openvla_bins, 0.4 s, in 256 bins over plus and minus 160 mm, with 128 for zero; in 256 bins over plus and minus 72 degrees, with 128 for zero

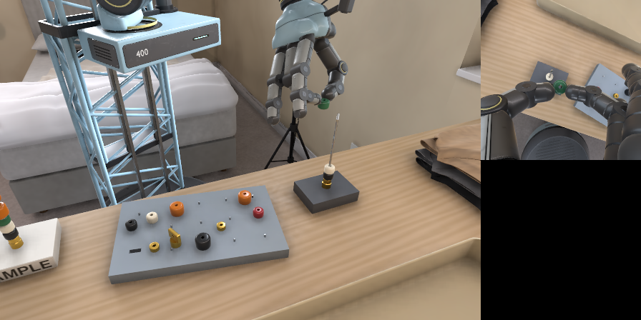R 150 -108 600, 27 96 8, -77 27 -57, 13, tips 0 -20 158, 30 96 176, 0 16 160, -30 99 175. Camera 466, -2 -83 -56

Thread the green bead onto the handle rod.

136 126 130 128 128 128 0 128 128 128 128 128 128 128 128 128 128 128 128
